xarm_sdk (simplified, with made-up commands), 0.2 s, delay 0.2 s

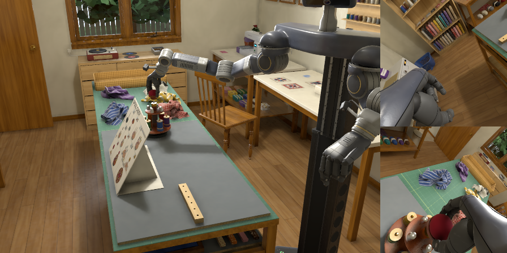R 331 -794 243, 0 1 -100, 0 -100 -1, 44, tips 14 16 124, 24 77 125, 6 75 125, -10 43 56, -22 42 51. L 443 356 316, 0 0 -100, -97 26 0, 19, tips 15 -23 124, 15 -70 125, 7 -43 74, -10 -40 66, -21 -39 59. Base. Camera 1246 826 841, -53 -75 -39, -81 58 -2
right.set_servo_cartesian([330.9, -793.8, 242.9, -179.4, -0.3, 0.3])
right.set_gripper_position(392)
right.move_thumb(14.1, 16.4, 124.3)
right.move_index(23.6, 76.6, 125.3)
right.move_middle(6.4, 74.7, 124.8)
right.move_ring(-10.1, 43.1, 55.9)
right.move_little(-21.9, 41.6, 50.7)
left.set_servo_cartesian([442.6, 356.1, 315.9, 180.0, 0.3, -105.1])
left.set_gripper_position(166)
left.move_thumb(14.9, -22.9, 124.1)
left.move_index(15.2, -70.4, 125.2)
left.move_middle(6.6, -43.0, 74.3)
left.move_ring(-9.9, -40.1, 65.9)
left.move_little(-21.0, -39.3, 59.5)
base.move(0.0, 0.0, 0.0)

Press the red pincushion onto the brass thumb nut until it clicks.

right.set_servo_cartesian([333.4, -795.5, 240.7, -180.0, 0.0, 0.0])
right.set_gripper_position(258)
right.move_thumb(17.1, 46.4, 116.3)
right.move_index(21.6, 59.6, 121.3)
right.move_middle(6.4, 60.7, 120.8)
right.move_ring(-10.3, 43.3, 55.8)
right.move_little(-21.5, 41.6, 50.6)
left.set_servo_cartesian([442.3, 356.6, 315.8, 180.0, 0.2, -105.1])
left.set_gripper_position(168)
left.move_thumb(15.1, -22.9, 123.8)
left.move_index(15.1, -70.8, 125.1)
left.move_middle(6.5, -43.1, 74.6)
left.move_ring(-10.0, -40.0, 65.9)
left.move_little(-21.3, -39.3, 59.3)
base.move(0.0, -0.1, 0.0)
